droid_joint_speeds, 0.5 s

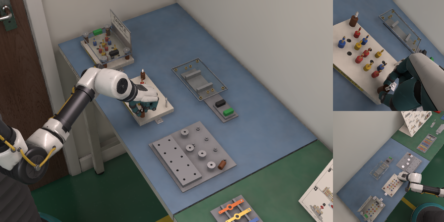R joints 4 13 97 0 -67 21, 468 -335 46, 0 0 -100, 95 -32 0, 3, tips 16 34 124, 16 59 126, 7 45 63, -10 43 56, -22 42 51. Torso joints 447. Base. Camera -352 -929 1145, 58 36 -74, 52 -85 -1

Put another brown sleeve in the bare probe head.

[0.00, -0.01, -0.03, -0.01, 0.04, 0.00, 1.00, -0.001, -0.003, 0.001, 0.000, 0.004, 0.002, 0.000, 0.000, 0.000, 0.000, 0.000, 0.000, 0.000, 0.000, 0.000, 0.000, 0.000, 0.000, 0.000]
